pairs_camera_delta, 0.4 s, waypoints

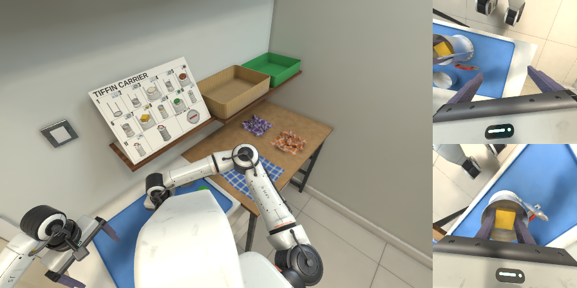R -183 319 815, 5 72 69, -99 -7 14, 50. L -363 359 612, 5 72 69, -40 65 -65, 128. Base. Camera 900, -5 -73 -69

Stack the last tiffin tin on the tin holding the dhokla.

R: position x=+0 y=+1 z=+1 rotation rx=+0.1 ry=+0.0 rz=+0.0 grip=+12 | L: position x=+0 y=+0 z=+0 | base forward=+0 left=+0 turn_left=+0.0
